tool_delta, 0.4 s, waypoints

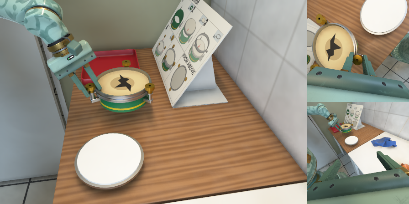R -209 228 -40, 36 47 81, 93 -11 -35, 110. L -169 386 549, 41 91 -8, -81 32 -48, 27. Base. Camera 504, 0 62 79, 100 0 0

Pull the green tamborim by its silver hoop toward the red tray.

R500500500500500500500 L506494503508493479473 B500500500
